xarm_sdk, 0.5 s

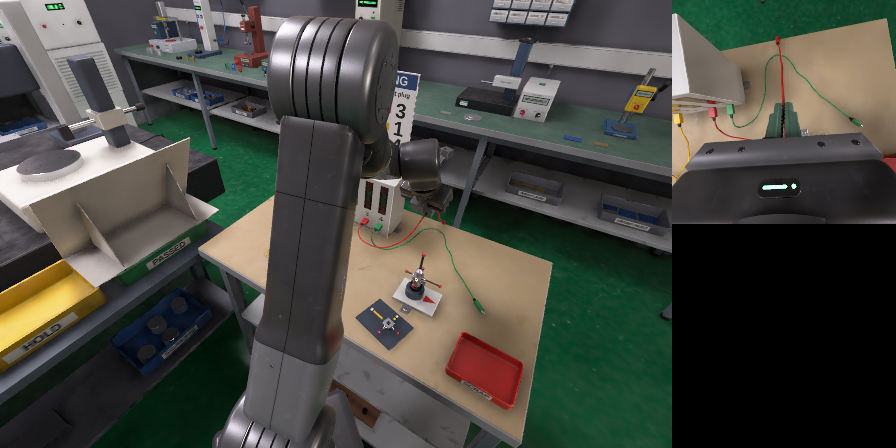R 446 -458 191, 27 -42 -87, -84 -54 0, 3. Base. Camera -88 -29 681, 73 -24 -64, -31 -95 0
arm.set_servo_cartesian([446.2, -457.8, 190.7, 179.8, -29.8, -57.2])
arm.set_gripper_position(22)
base.move(0.0, 0.0, 0.0)

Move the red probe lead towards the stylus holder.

arm.set_servo_cartesian([428.1, -402.9, 174.5, 180.2, -30.1, -64.2])
arm.set_gripper_position(0)
